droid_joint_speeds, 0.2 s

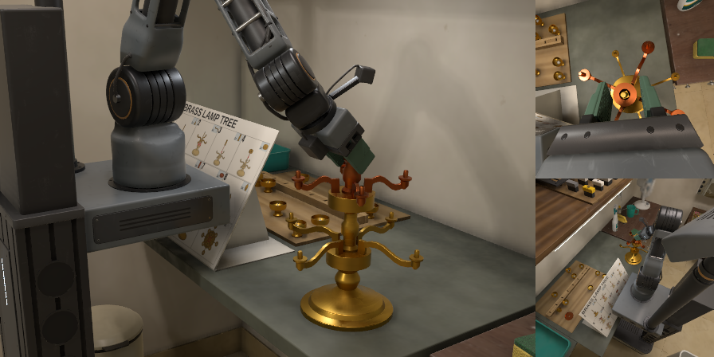R joints 79 15 124 62 52 56, 262 -358 271, 71 0 -71, 1 -100 0, 44. Torso joints 575. Base. Camera -419 -1150 533, 53 80 -28, 84 -55 1

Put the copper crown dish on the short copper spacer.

[-0.07, -0.19, -0.12, -0.30, 0.18, 0.31, 0.54, 0.000, 0.000, 0.000, 0.00]
